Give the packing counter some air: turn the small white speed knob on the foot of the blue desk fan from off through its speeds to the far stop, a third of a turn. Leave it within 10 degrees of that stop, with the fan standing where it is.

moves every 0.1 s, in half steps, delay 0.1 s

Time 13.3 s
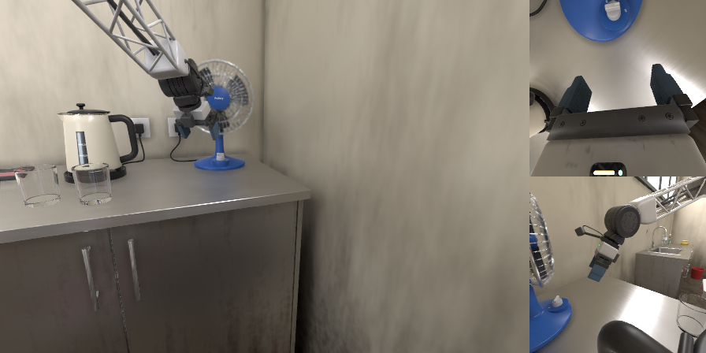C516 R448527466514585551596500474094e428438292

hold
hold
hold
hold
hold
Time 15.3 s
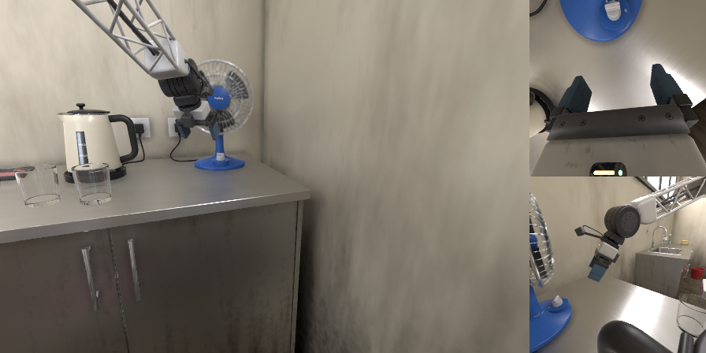C516 R448527466514585551596500474094e428438292

hold
hold
hold
hold
hold
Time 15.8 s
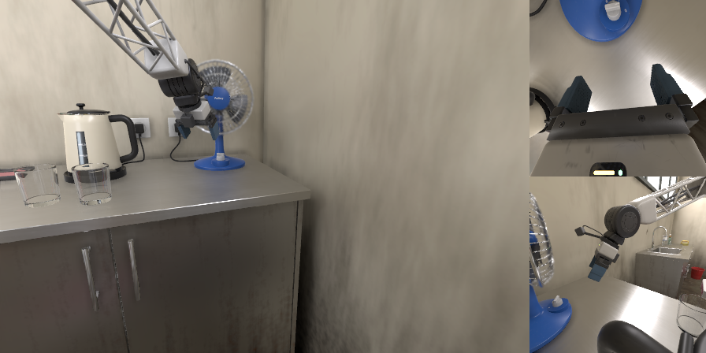C516 R448527466514585551596500474094e428438292

hold
hold
hold
hold
hold
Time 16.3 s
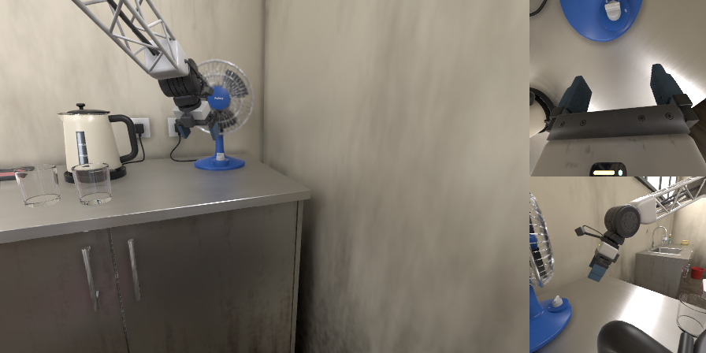C516 R448527466514585551596500474094e428438292

hold
hold
hold
hold
hold
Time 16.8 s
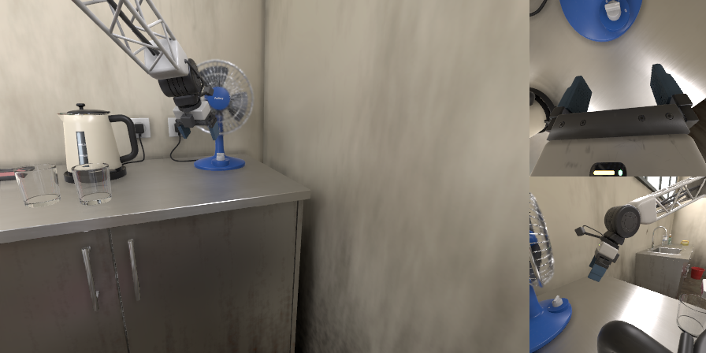C516 R448527466514585551596500474094e428438292

done
